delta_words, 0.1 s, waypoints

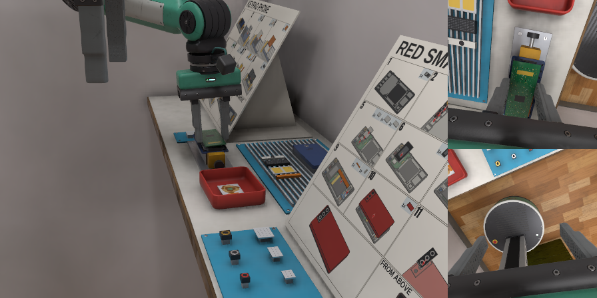R -125 99 576, 0 100 0, 2 0 -100, 110. L -22 302 952, 5 100 -1, -98 5 -21, 38. Camera 356, 0 33 94, 100 0 0

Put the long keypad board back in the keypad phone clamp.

R left 1 tipaway 0 L left 3 down 3 away 3 tipaway 0 close 2
